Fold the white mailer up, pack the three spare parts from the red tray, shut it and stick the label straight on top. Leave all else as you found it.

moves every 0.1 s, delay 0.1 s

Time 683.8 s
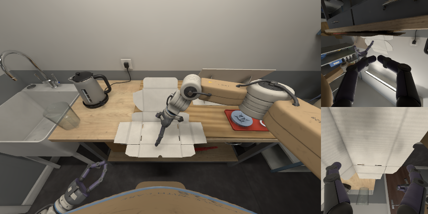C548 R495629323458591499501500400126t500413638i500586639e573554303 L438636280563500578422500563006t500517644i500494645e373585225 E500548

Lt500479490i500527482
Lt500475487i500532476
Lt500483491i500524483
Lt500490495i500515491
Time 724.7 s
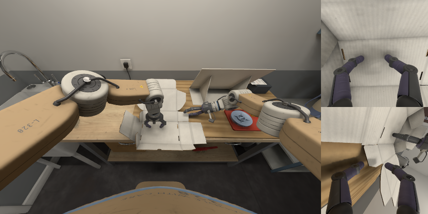C548 R543635355415552511447420471050t500466646i500533646e590568295 L493642335500599510600500498050t500533646i500467646e453547300 E500548

R498497497
R497497496
hold
Lt500501501
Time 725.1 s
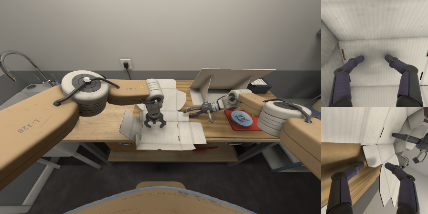C548 R543635355415552511447420471050t500466646i500533646e591568295 L492642335500599510600500498050t500533646i500467646e453547300 E500548

Li500501502
hold
R496498495
R487498486
R482496478 Li500500501
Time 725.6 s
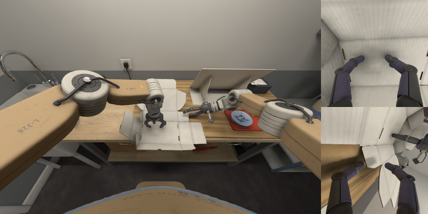C548 R542635354415552511447420471050t500466646i500533646e591568295 L493642335500599510600500498050t500534646i500467647e453547300 E500548

R486487474
R490480474
R486479475 Lt500501500
R478482479
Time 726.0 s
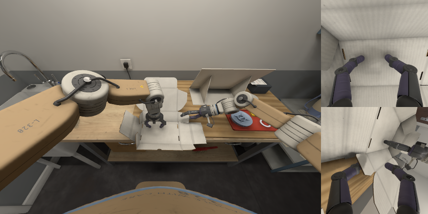C548 R535630343416552512447420471052t500465646i500533646e607575283 L492642335500599510600501498050t500533646i500467647e453547300 E500548

R472486485t500502499
R469490491 Lt500501499
R467496499t500503499
R469500505 Li500499500
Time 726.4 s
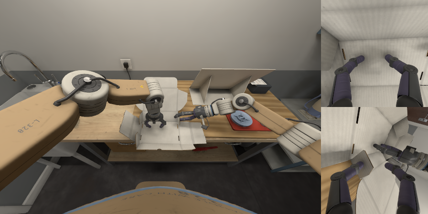C548 R523626339415552511447420471051t500466646i500533646e605578282 L492642335500599510600501498050t500534646i500467647e453547300 E500548

R473504509 Lt500499500
R478508511
R484510511
R489510509t500500501 Li500500501
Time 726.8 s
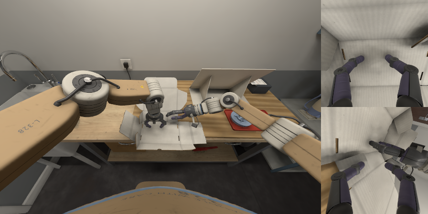C548 R514630344415552511448420471049t500468645i500533646e595578288 L493642335500599510600501498051t500534646i500467646e454547300 E500548

R494505505 Lt500499501
R500498497t500499501
R509488485
R518482478t500498500
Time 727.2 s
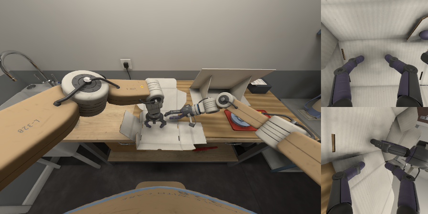C548 R515629343415552511447420471049t500468646i500533646e597579286 L493642335500599510600500498050t500534646i500467646e454547300 E500548

R527483481
R532489485
R531498481 Li500501501
R528504474
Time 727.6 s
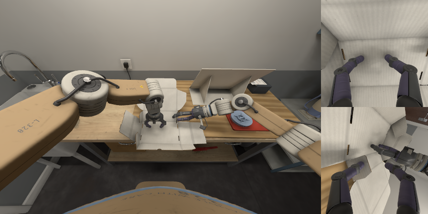C548 R527625335415552511447420471050t500466646i500533646e610579278 L493642335500599510600500498050t500533646i500466646e453547300 E500548

R525504471
R524502470
R523500469e526493473
R520498472 Lt500500499
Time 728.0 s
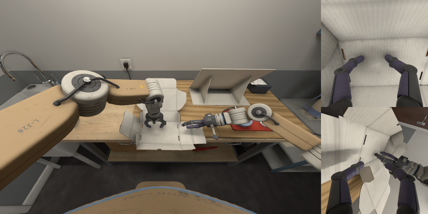C548 R537627325415552512447420471050t500466646i500533646e618579269 L492642335500599510600500498050t500533646i500467647e453547300 E500548

R511498483 Li500501501
hold
Li500501501
hold
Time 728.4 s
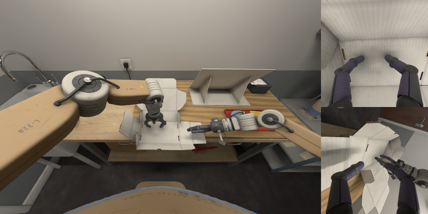C548 R541627319415552511447420471050t500466646i500533646e624577263 L492642335500599510600501498049t500533646i500467647e453547300 E500548

hold
hold
R500500500
R500500501 Li500500501
hold
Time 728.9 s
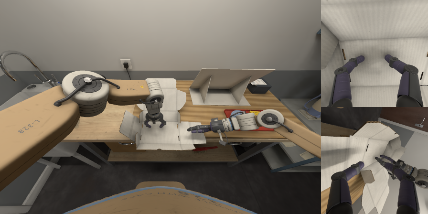C548 R542627319415552511447420471050t500466646i500533646e624577263 L492642335499599510600501498049t500533645i500467647e453547300 E500548

hold
R501499496
R508500479
R515501461
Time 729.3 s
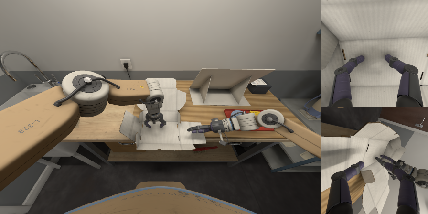C548 R543627316415552511447420471050t500466646i500533646e627576260 L492642335499599510600501498049t500533645i500468646e454547300 E500548

R513504453501500500500 Li500499501
R505508456
R489513466
R476516477
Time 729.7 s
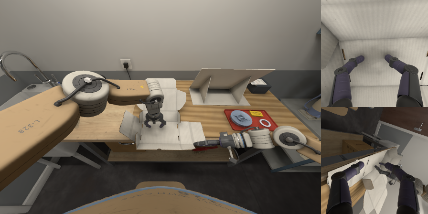C548 R546630301415552512447420471050t500466646i500533646e633573249 L492642336499599511600501498050t500533645i500467647e453547300 E500548

R475508497
R480497517
R484488526
R485483526
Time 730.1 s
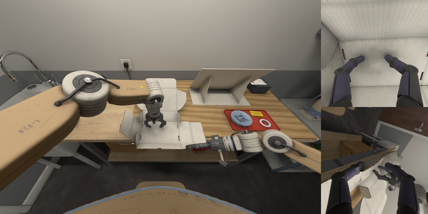C548 R537633302415552511447420471050t500466646i500533646e629579250 L492642336500599510600501498049t500533645i500467646e453547300 E500548

R479482523
R472486518t500501500
R467491509
R465496500
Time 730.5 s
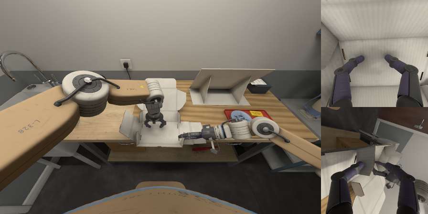C548 R528627311415552511447420471051t500466646i500533646e623582260 L492642336499599510600501498050t500533645i500467646e453547300 E500548

R467501491t500502500 Lt500500501
R472505486
R479509484
R485511485
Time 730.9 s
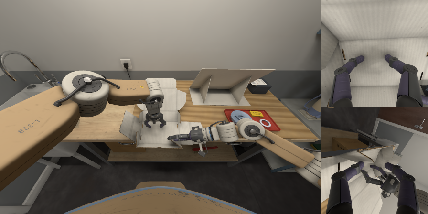C548 R514629307415552511447420470050t500467646i500533646e615589263 L492642335500599510600500498049t500533646i500467646e453547300 E500548

R492507490 Li500499501
R498500498 Lt500501500
R508491510
R518484521
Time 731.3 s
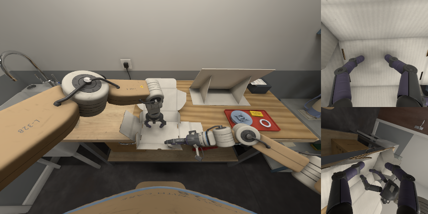C548 R514630306415552511447420471049t500468646i500533646e615589263 L492642336500599511600500498049t500533646i500467646e453547300 E500548

R529485520t500499500
R535490515
R535497516
R534503520 Lt500501500
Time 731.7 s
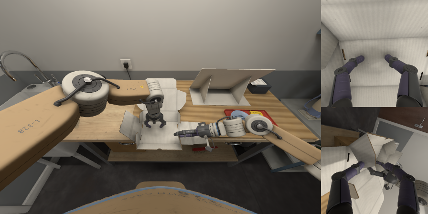C548 R526625314415552512447420471050t500467646i500533646e619584263 L492642335500599510600500498050t500533646i500467647e453547300 E500548

R536503516
R535500508
R523499502
R508498500
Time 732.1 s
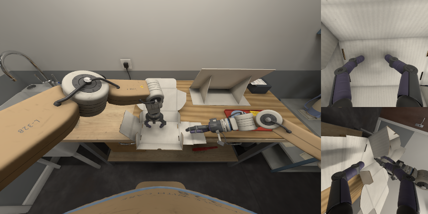C548 R541627319415552511447420471050t500467646i500533646e624578263 L492642335500599510600501498050t500533646i500467646e453547300 E500548

hold
R498499499
Lt500501500
Li500499502
hold
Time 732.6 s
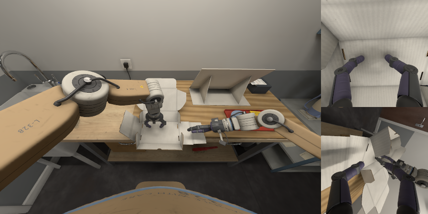C548 R542627319415552511447420471050t500467646i500533646e624578263 L492642335500599511600501498050t500534646i500467647e453547300 E500548

R498499499
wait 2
Lt500499500i500498501
hold
R499500499496502500500
R498501500489505501500
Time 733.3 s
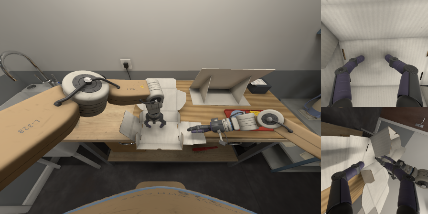C548 R541627319415552511447420471050t500467646i500533646e624578263 L492642335499599510600501498050t500533646i500467647e453547300 E500548

R497502502484508502500
R496502503483509502500
R496502502483509501500
R497503502483508501500
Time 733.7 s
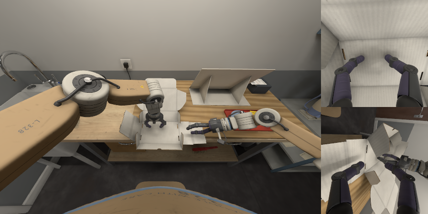C548 R541629321415552509448415496050t500467646i500533646e621579265 L492642335499599510600501498050t500533646i500467647e453547300 E500548

R497503501483508502500 Li500498500
R497503502483509502500
R497503502483509501500
R497502502483509502500
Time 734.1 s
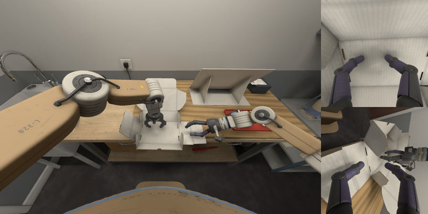C548 R540630322415552507451416521050t500467646i500533646e619581267 L492642335500599510600501498050t500533646i500467646e453547300 E500548

R497502502483508502500 Lt500501500i500499501
R497502502483508502500
R497503502483509501500
R497503502483509501500 Lt500501501
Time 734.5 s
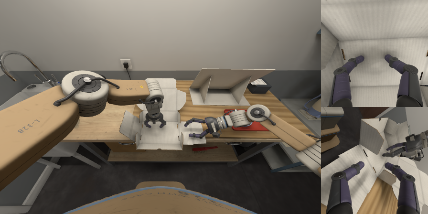C548 R539632323414551504459425551050t500467646i500533646e615582270 L492642335500599510600500498050t500533646i500467646e453547300 E500548

R497503501483508502500 Li500499502
R496502502483508502500
R497502502483509501500
R497502502483509501500
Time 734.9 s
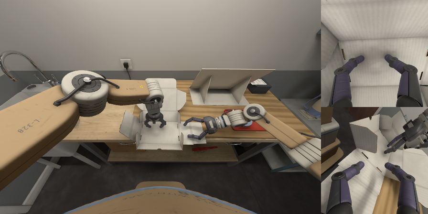C548 R538634324413549502468440573050t500467646i500533646e612583272 L492642335500599510600500498050t500533646i500467647e453547300 E500548

R497503501483509502500
R497503502483509502500 Lt500501500
R497503502483508502500
R497502502483508502500
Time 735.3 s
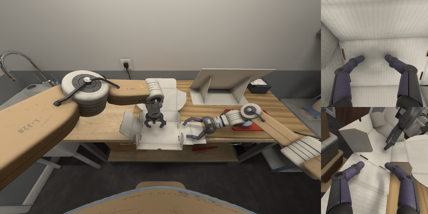C548 R537635326412547501480461590050t500467646i500533646e608584275 L492642335500599510600500498050t500533646i500467647e453547300 E500548

R496502501483509502500
R497503501483509501500e495498506 Li500498501
R497503502483509501500
R497502502483508502500
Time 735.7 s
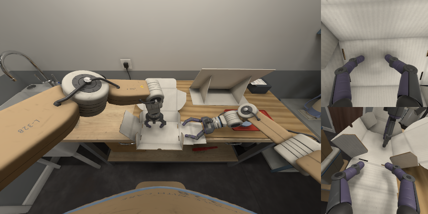C548 R536637326411545501492482598050t500467646i500533646e606585276 L492642335500599510600501498050t500534646i500467647e453547300 E500548

R497502500487506501500
R498500500494503500500 Lt500501500
R499498499499501500500
hold
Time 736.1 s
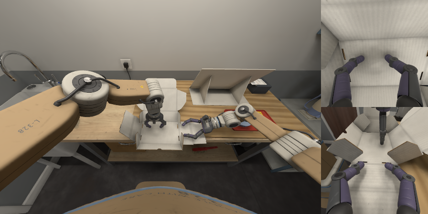C548 R536638328410544501501501600050t500467646i500533646e604584278 L492642335500599510600501498050t500534646i500467647e453547300 E500548

hold
hold
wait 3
Rt500488500i500512500
Rt500476500i500524500
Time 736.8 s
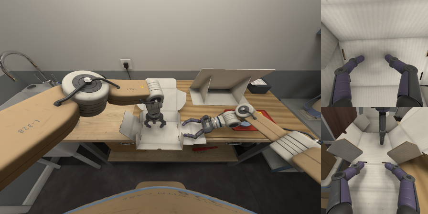C548 R536638328410544501501500600055t500464646i500535646e604585278 L492642335500599510600501498050t500534646i500467647e453547300 E500548

Rt500467500i500533500
Rt500465496i500537496 Li500498500
Rt500468490i500538487
Rt500467481i500536482
